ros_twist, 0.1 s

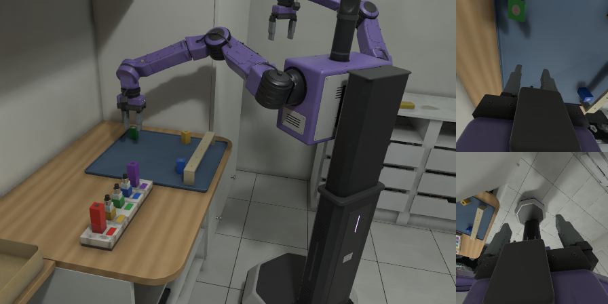R 464 -103 418, 0 0 -100, 0 -100 0, 94. L 508 543 107, -1 0 -100, -71 -70 1, 42. Base. Camera -778 986 704, 73 -51 -46, -54 -84 6

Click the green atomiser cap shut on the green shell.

right_twist: {linear: {x: 0.000, y: 0.000, z: 0.000}, angular: {x: 0.00, y: 0.00, z: 0.00}}
right_gripper: {position: 0.094}
left_twist: {linear: {x: 0.209, y: -0.077, z: -0.052}, angular: {x: 0.00, y: 0.00, z: 0.00}}
left_gripper: {position: 0.042}
cmd_vel: {linear: {x: 0.000, y: 0.000}, angular: {z: 0.00}}
